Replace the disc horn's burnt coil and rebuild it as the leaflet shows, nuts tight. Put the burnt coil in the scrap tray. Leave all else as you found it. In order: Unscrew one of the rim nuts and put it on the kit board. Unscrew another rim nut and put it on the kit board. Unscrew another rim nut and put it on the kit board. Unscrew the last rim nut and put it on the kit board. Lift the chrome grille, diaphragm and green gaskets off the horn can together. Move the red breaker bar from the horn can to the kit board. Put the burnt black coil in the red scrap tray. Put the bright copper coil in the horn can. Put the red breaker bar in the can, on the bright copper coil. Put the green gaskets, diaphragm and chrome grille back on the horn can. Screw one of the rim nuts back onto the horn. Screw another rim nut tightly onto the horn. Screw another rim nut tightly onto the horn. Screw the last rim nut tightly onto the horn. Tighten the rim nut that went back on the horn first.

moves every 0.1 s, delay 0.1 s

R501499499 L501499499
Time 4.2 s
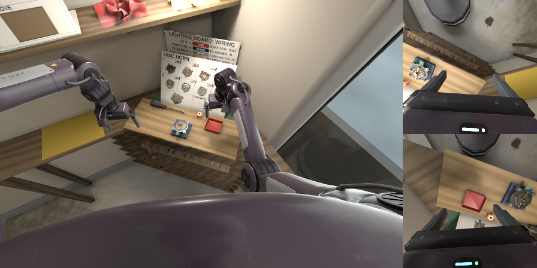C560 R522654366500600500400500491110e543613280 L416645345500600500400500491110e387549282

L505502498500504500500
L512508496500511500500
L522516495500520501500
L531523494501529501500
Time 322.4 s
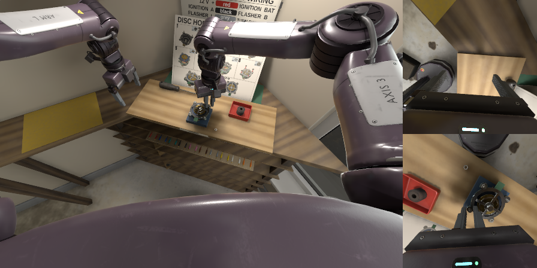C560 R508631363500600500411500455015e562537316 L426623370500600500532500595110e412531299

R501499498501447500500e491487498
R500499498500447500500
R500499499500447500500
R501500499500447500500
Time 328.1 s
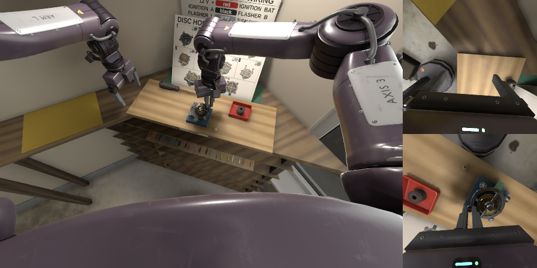C560 R508631363500600500402500480009e562539316 L426622370500600500532500595110e412531299

hold
hold
hold
hold
hold
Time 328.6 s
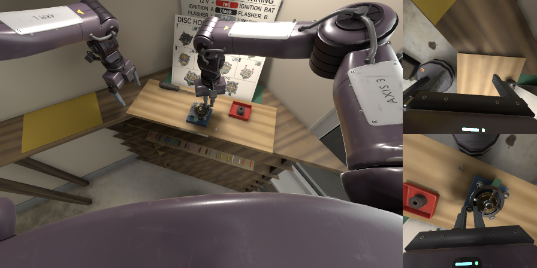C560 R508631362500600500401500485015e562538316 L426622371500600500532500595110e412531299

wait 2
R501500499500478500500
R501499499500456500500e492490499
R501499498500448500500
R501499498500447500500
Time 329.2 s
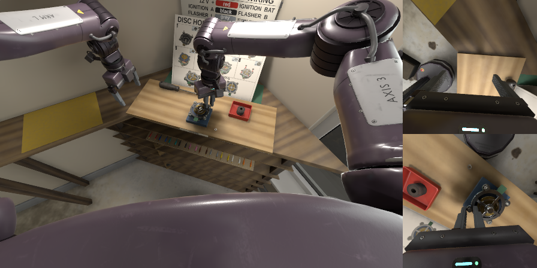C560 R508631363500600500416500446015e561535316 L426622370500600500532500595110e412531298

R501499498500447501500e491488498
R501499499500448501500
R501499499500447500500e492494499
R500499499501447500500e495502501
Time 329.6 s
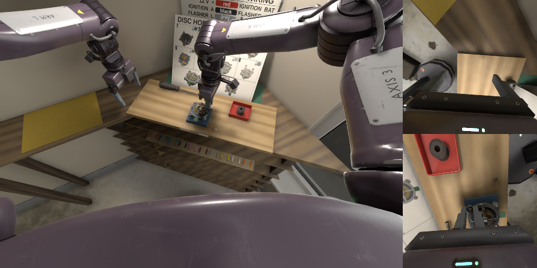C560 R509631362500600500471499404015e559530315 L426622370500600500532500595110e412531299

R501499499501448500500
R502500498500448500500e496500500
R501499499500447500500e497503501
R501500499500447500500e497504501
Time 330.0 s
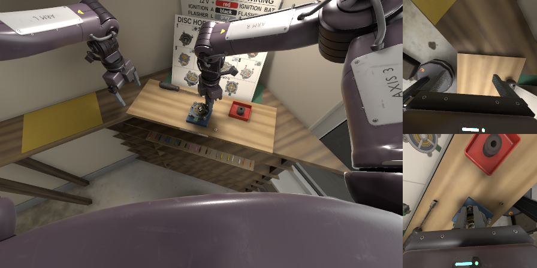C560 R509631362500600500557500418015e559529315 L426622371500600500532500595110e412531299

R500499499500448500500e496504501
R500499499500448500500e497504501
R501499499500447500500
R502499499500447500500e496500500
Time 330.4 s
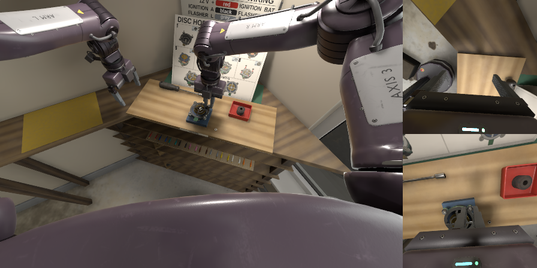C560 R508631362500600500597500474015e558530315 L426622371500600500532500595110e412531299

R501499498500447501500e499504501
R501500498500448501500e500504501
R501499499500448500500e497503501
R501499499500447500500e496503501
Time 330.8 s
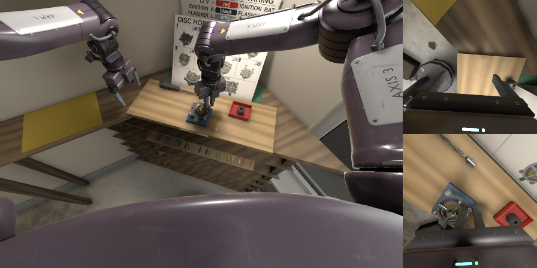C560 R508631362500600500580500560015e559529315 L426622371500600500532500595110e412531299

R500500499500447500500e497504501
R501499499500447500500
R501499499500447500500e496500500
R501499498500447500500e499505501
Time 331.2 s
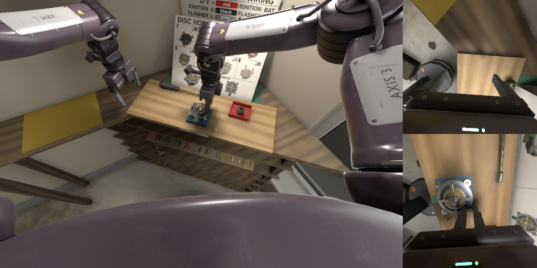C560 R508632363500600500522500597015e558529315 L426623371500600500532500595110e412531299

R501500498500448500500
R501500499500451500485
R501499499500468500500
R500499498500488500500
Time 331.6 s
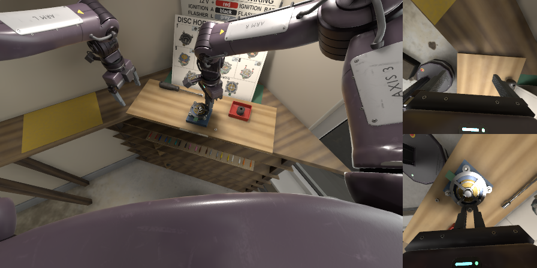C560 R508632363500600500442500582015e556526314 L426622370500600500532500595110e412531299

R501499499500497500500
hold
hold
hold
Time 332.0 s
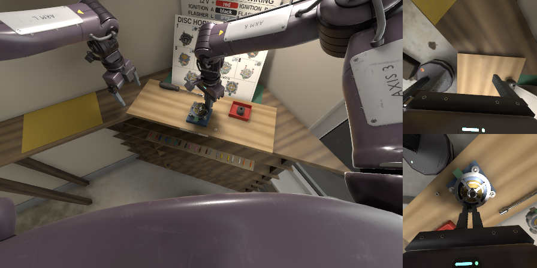C560 R508631363500600500438500578009e556526314 L426622371500600500532500595110e413531299

hold
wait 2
R502499498
hold
hold
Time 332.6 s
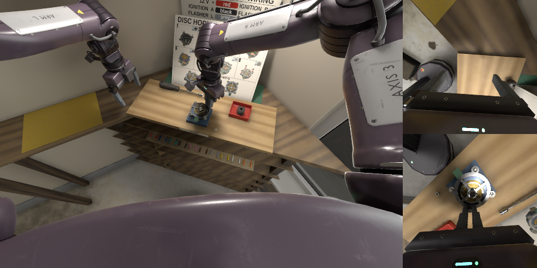C560 R509631362500600500438500578009e557526314 L426622371500600500532500595110e413531299

hold
R502499499500523500500
R502499499500545500500
R502499499500552500500
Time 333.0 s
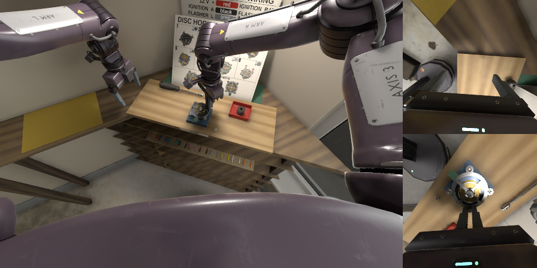C560 R509631362500600500458500591009e557527314 L426622371500600500532500595110e413531299

R501499499500552500500
R501499498500553500500
R501499498501553500500
R501499498500553500500
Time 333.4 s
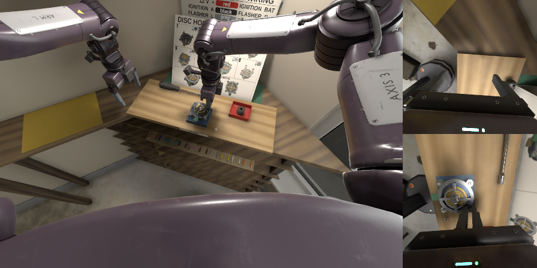C560 R509631362500600500545500589009e561535316 L426622370500600500532500595110e412531298

R501500498500552500500
R501500498500552500500e499507501
R501500498500553500500
R501499497500553500500e495503501
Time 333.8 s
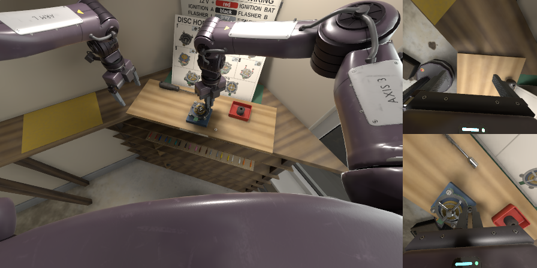C560 R509631363500600500595500530009e563539316 L426622370500600500532500595110e412530298

R501499497500553500500e497499500
R500499497500552500500e496499500
R500499497500552500500e494502501
R500500497500552500500e495503501
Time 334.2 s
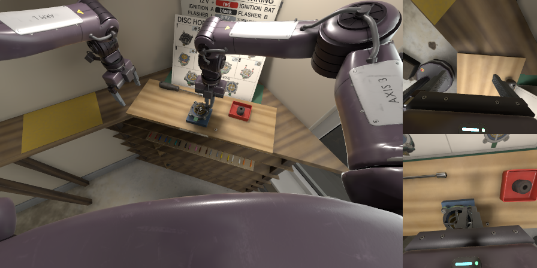C560 R509631363500600500588500452009e563538316 L426622370500600500532500595110e412530298

R500500498500552500500e494502501
R500500498500553500500e494503501
R500500498500553500500e496500500
R500499498500552501500e497500500
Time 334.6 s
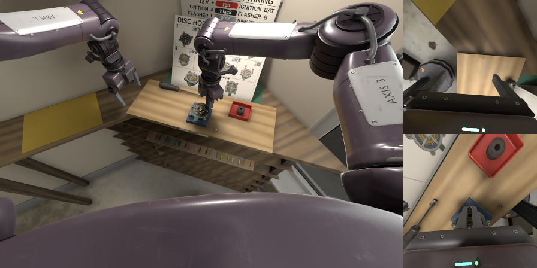C560 R509632363500600500526500403009e562538316 L426623370500600500532500595110e412531299

R499499498500552501500e496504501
R499499498500553500500e495504501
R500499498500553500500e495503501
R501499499500553500500e497500500
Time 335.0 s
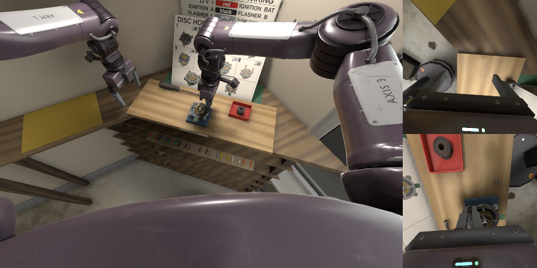C560 R509631362500600500458500409009e562538316 L426622370500600500532500595110e412530298

R501500499500553500500e497501500
R501499499500553500500e495503501
R501499499500549500510
R501499499500531500506
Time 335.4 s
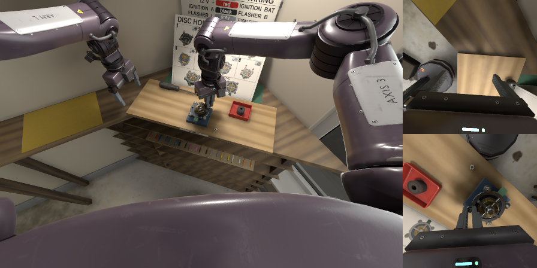C560 R509632363500600500403500475009e563540317 L426622371500600500532500595110e413531299

R501499498500513500500
R501499498
hold
hold
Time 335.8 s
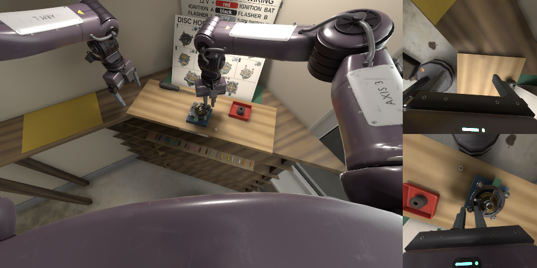C560 R509632362500600500401500486018e563541317 L426623370500600500532500595110e412531299

R501500499
hold
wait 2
R501500499500478500500e495492499
R501500499500455500500
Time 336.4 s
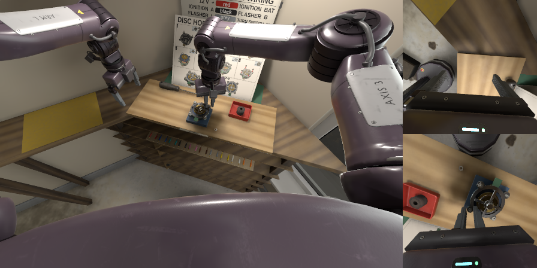C560 R509631363500600500404500473015e562539317 L426622371500600500532500595110e412531299

R501499498500447500500
R500498498500448501500
R500499498500448501500e492487498
R501499498500447500500
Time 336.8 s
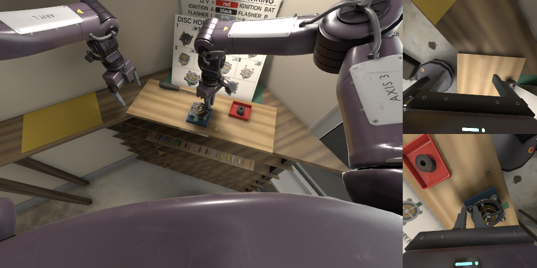C560 R509631362500600499452499412015e561533316 L426622370500600500532500595110e412530298

R501499499501447500500
R500499499501447500500
R501499499500447500500e494499500
R501499499500448500500e497503501
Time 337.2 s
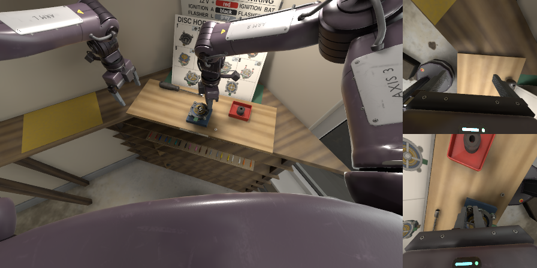C560 R509631363500600500531500405015e559529315 L426622371500600500532500595110e413531299

R502500499500448500500e498504501
R501499499500447500500e498504501
R501499498500447500500e497503501
R501499499500448500500e496503501
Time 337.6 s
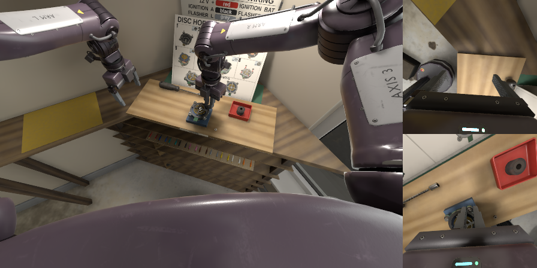C560 R509632362500600500590500456015e559530315 L426622371500600500532500595110e412531299

R500499499500448500500e495503501
R500499499500447501500
R501500499500447501500e497500500
R501500498500447500500e499505501
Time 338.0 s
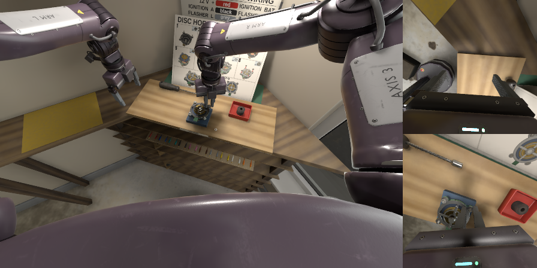C560 R509631363500600500594500533015e558529315 L426622371500600500532500595110e413531299

R501500498500447500500e499505501
R501499499500448500500e497501500
R501499499500448500500e498501500
R501499498500447500500e497503501
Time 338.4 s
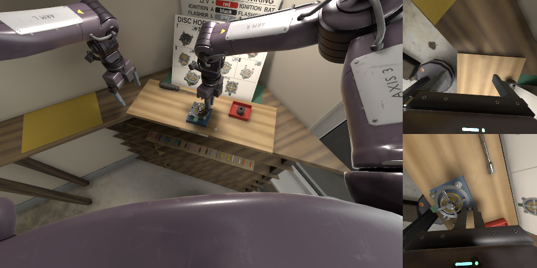C560 R509631363500600500542500591015e558529315 L426622370500600500532500595110e412531298

R501499498500447500500e497503501
R501499499500447500500e496503501
R501499499500447500500e497503501
R501500499500451500485
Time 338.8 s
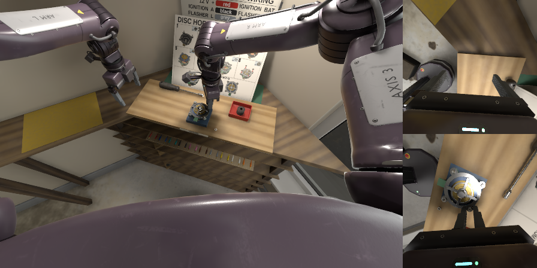C560 R509632362500600500463500593015e559529315 L426623371500600500532500595110e412531299

R501500499500469500500
R501499498500487500500
R500499498
hold
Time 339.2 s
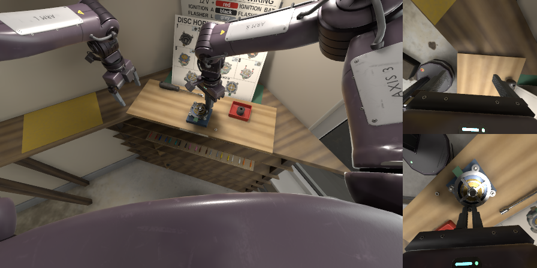C560 R509632363500600500438500578009e558528314 L426623370500600500532500595110e412531299

hold
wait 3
R500499498500522501500
R500499498500543501500
R501499498500551501500
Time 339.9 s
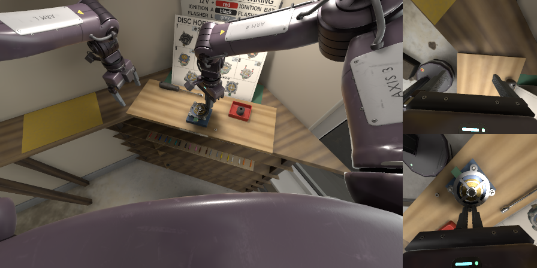C560 R509632362500600500457500590009e559530315 L426623370500600500532500595110e412531298

R501499498500551500500
R500499499500551500500
R500499499500551500500
R501500499500551501500
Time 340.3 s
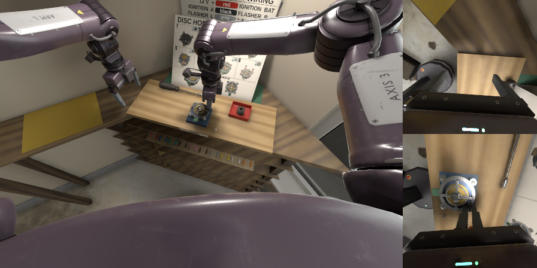C560 R509632362501600500523500597009e561535316 L426623370500600500532500595110e412531298

R501500499500551501500e501509501
R501499498500551500500
R501499498500551499500e494502501
R501499499500551500500
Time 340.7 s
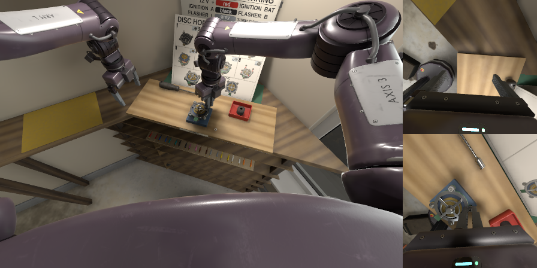C560 R509631362500600500589500545009e563538316 L426622370500600500532500595110e412530298

R501499499500551500500e497500500
R502499499500551500500e496500500
R501499499500551500500e496499500
R501499499500551500500e494501501
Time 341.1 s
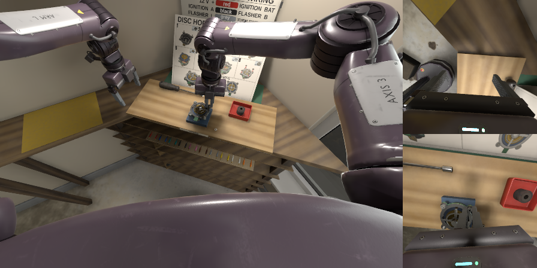C560 R509631362500600500595500470009e563538316 L426622371500600500532500595110e412530299

R501499499500551499500e494503501
R502499498500551500500e495503501
R502499498500550500500e496503501
R502499499500546500500e496499500
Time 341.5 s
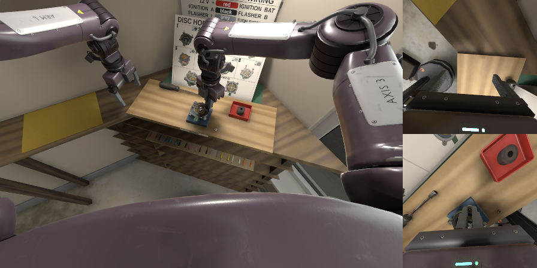C560 R509632362500600500555500417009e563539316 L426622370500600500532500595110e413531299

R502499499500541500500
R501499498500536499500e495505501
R501499498500532500500e493500501
R501499498500529500500
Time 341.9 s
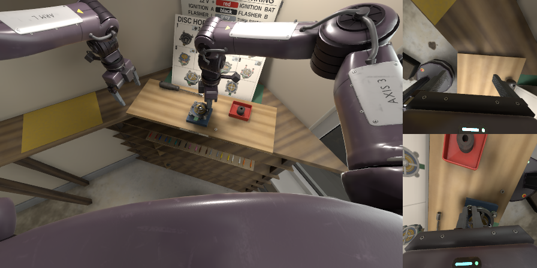C560 R509632363500600500495500400009e563539316 L426622370500600500532500595110e413530298

R502499498500526500500
R502499498500516500500
hold
hold
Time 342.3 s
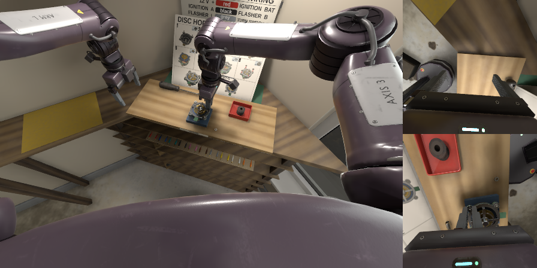C560 R509632362500600500460500408009e563540316 L426622370500600500532500595110e412530298

R501499498500517500500e493495500
R501499498500532500500
R501499498500523500500
R501499498499509500500
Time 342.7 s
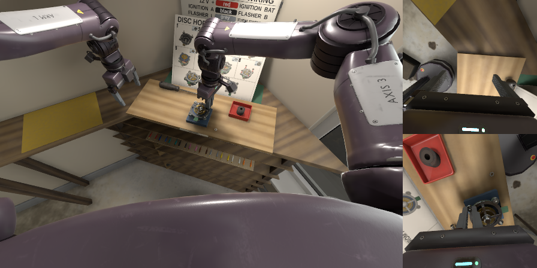C560 R509632363500600500436500423009e563539316 L426622370500600500532500595110e412530298

hold
R501499498500500500500
hold
R501499498500503500500
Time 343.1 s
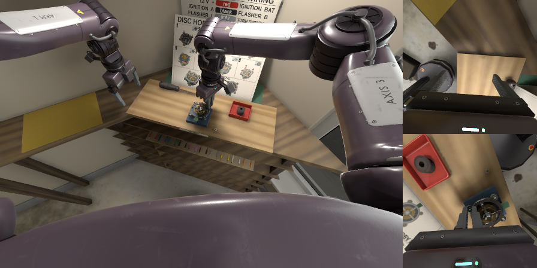C560 R509632363500600500433500425009e563539316 L426622370500600500532500595110e412530298

R501499498500517500500e496498500
R501499498500530500500e495497500
R501499498500523500500
R501499498500509500500
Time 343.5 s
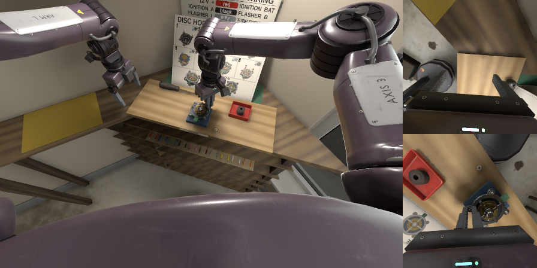C560 R509632363500600500415500448009e563538316 L426622370500600500532500595110e412530298

hold
hold
hold
hold
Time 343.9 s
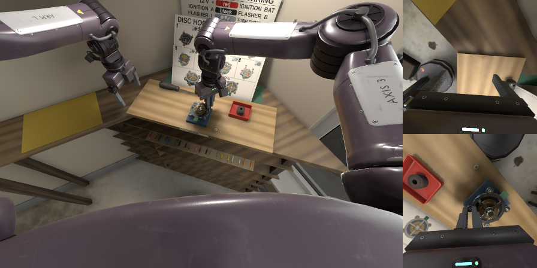C560 R509632363500600500414500449009e563539316 L426622370500600500532500595110e412531298

hold
R501499498500518500500e496499500
R501499498500532500500
R500499498500524500500
hold
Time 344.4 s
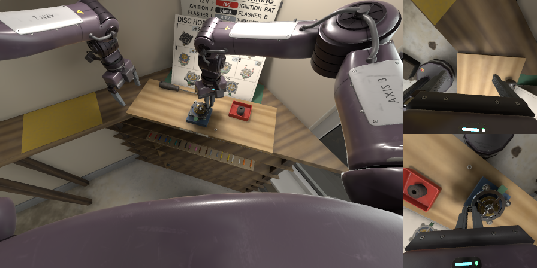C560 R509632362500600500404500471010e563538316 L426622370500600500532500595110e412530298

hold
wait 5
R501499499500500500510
R501499499500500500506
hold
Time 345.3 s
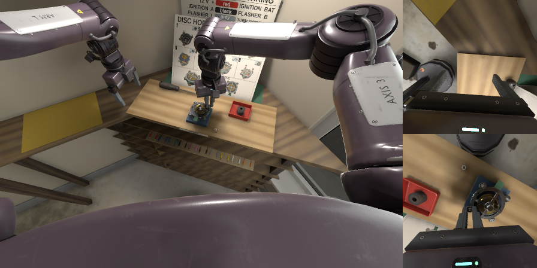C560 R509631363500600500402500478010e563539317 L426622370500600500532500595110e412530299

hold
R500500498
hold
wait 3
R501492498500499500500
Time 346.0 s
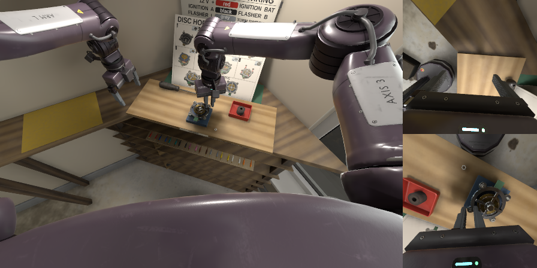C560 R509632363500600500402500478016e563539317 L426622371500600500532500595110e412530299

R501485498500494500503
R502483495500477500503e501484497
R504484489500459500503e502480496
R505488483500451500503e507481495
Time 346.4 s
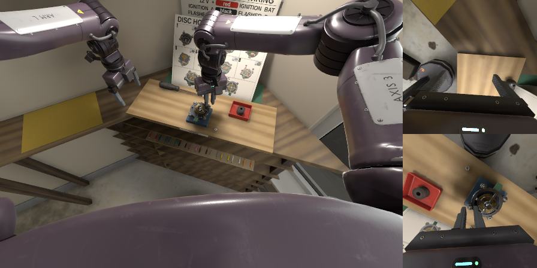C560 R509627362500600500407500463016e564535316 L426622370500600500532500595110e412530298

R507493479500450500500e510485495
R509497476500451500500e511485494
R509499474500451500500
R508499473500450500500
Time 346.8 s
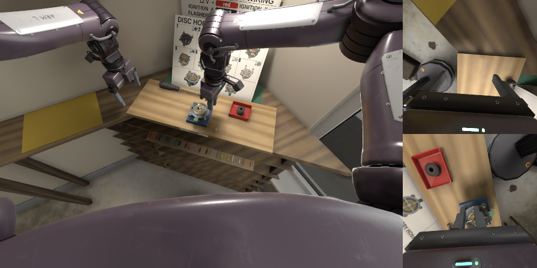C560 R512624352500600500466500406019e570525312 L426622371500600500532500595110e412531299

R508500474500450500500
R507504477499451500500e504489495
R506508481499451500500e499490496
R504513486500450500500e497498500
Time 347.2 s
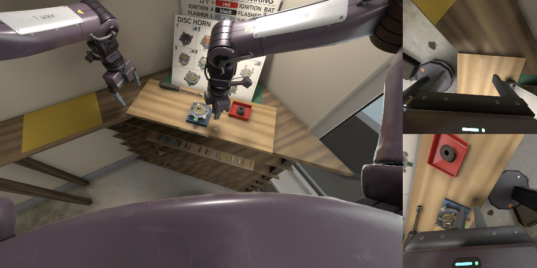C560 R515625342500600500540500408019e573520310 L426622371500600500532500595110e412531299

R503517491500451500500e498508504
R502520495500455500500e499517507
R501522498500461500500e498518507
R500517499500477500500
